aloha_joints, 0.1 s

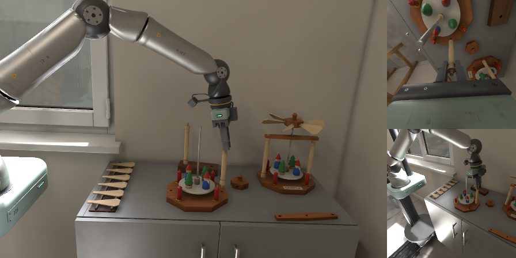R joints -24 44 -8 73 -2 53 35, 675 198 178, 20 -5 -98, 26 97 0, 17. Torso joints 524. Camera 521 -693 492, 5 96 -29, 100 -4 5
[-0.424, 0.760, -0.138, 1.282, -0.027, 0.928, 0.608, 0.15, 0.524]

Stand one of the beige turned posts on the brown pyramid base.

[-0.425, 0.769, -0.139, 1.293, -0.028, 0.911, 0.610, 0.00, 0.524]
